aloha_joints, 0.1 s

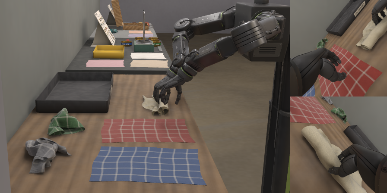R joints 76 33 -113 112 23 -61 92, 469 -56 27, 2 1 -100, 97 25 2, 21, tips 20 17 106, 17 52 107, 1 49 107, -11 46 102, -24 41 92. L joints 94 63 -122 128 34 -49 74, 450 201 101, 0 0 -100, -96 26 0, 30, tips 13 -18 105, 17 -61 105, 3 -60 105, -11 -61 102, -23 -62 91. Torso joints 807. Base. Camera 617 1782 570, -4 -96 -27, -100 3 1
[1.633, 1.101, -2.125, 2.234, 0.588, -0.862, 1.294, 0.37, 0.013, -0.018, 0.105, 0.017, -0.061, 0.105, 0.003, -0.060, 0.105, -0.011, -0.061, 0.102, -0.023, -0.062, 0.091, 1.319, 0.576, -1.981, 1.957, 0.398, -1.068, 1.604, 0.26, 0.020, 0.017, 0.106, 0.017, 0.052, 0.107, 0.001, 0.049, 0.107, -0.011, 0.046, 0.102, -0.024, 0.041, 0.092, 0.807, 0.000, 0.000, 0.000]

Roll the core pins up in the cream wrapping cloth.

[1.632, 1.102, -2.125, 2.235, 0.587, -0.862, 1.294, 0.36, 0.013, -0.018, 0.104, 0.017, -0.061, 0.105, 0.003, -0.060, 0.105, -0.011, -0.061, 0.102, -0.023, -0.061, 0.091, 1.322, 0.578, -1.980, 1.961, 0.402, -1.069, 1.604, 0.08, 0.017, 0.058, 0.090, 0.016, 0.028, 0.097, 0.004, 0.036, 0.101, -0.010, 0.044, 0.101, -0.023, 0.040, 0.092, 0.807, 0.000, 0.000, 0.000]
